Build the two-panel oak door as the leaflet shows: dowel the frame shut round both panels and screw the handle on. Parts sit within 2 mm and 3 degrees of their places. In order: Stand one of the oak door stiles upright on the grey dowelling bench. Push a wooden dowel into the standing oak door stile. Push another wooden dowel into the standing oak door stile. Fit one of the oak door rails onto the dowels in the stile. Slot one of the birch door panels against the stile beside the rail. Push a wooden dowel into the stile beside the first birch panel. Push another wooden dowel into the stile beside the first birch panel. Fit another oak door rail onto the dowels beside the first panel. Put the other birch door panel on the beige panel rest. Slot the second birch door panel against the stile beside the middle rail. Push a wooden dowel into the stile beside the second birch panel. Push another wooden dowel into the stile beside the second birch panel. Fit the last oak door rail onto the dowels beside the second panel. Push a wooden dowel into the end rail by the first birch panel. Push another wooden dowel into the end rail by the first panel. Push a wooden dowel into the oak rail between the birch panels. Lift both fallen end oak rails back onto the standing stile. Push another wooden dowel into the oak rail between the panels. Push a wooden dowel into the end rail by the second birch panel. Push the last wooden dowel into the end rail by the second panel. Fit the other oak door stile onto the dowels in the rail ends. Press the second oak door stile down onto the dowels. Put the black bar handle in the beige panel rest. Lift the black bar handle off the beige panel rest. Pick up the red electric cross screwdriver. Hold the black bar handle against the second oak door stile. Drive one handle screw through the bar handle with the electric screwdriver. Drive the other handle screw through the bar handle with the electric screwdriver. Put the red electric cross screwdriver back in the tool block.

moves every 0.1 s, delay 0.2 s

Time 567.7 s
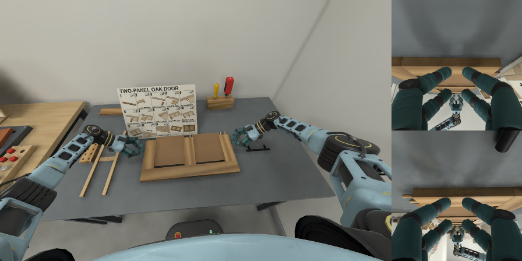C551 R559652353429570493509500400014t519484631i519515631m481515631r481485631e601577289 L427652340571570507490500600014t519515631i519485631m481485631r481515631e398588265

hold
Re498506499
Re497511497
Re496516494
Re495517494
Re494518494
Re493518494
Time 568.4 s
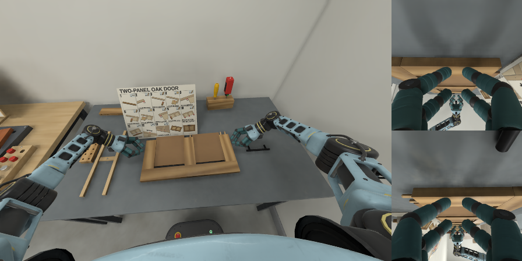C551 R559652353429570493509500400014t519484631i519515631m481515631r481485631e601580288 L427652340571570507490500600014t519515631i519485631m481485631r481515631e398588265

Re492518494
hold
hold
hold
hold
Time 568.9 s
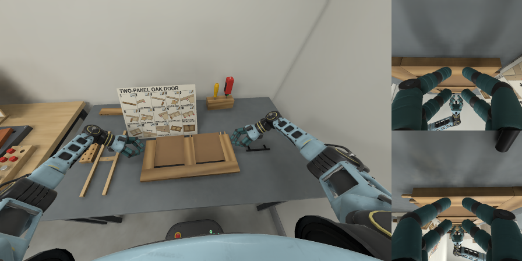C551 R559652353429570493509500400014t519484631i519515631m481515631r481485631e599586285 L427652340571570507490500600014t519515631i519485631m481485631r481515631e398588265

hold
R498506498 L503506499
R497512498 L506513500
R495517497 L508518500
R495517498 L508518501
R496513498 L505512500
